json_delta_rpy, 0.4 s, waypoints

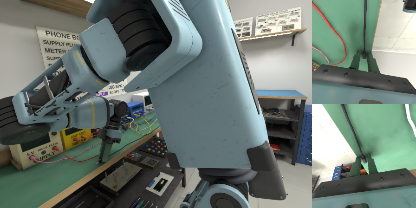R 334 -466 815, -3 -42 -90, 100 -7 0, 20. L 333 172 815, 8 42 -90, -98 19 1, 21. Base. Camera -158 490 1143, 54 -81 -22, -84 -55 -6

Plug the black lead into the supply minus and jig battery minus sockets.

{"right": {"position": {"x": 0.0, "y": -0.1, "z": -2.0}, "rotation": {"roll": 0.4, "pitch": -0.1, "yaw": 0.0}, "grip": 0.00}, "left": {"position": {"x": -0.1, "y": 0.1, "z": -3.1}, "rotation": {"roll": -0.1, "pitch": -0.2, "yaw": 0.0}, "grip": 0.00}}
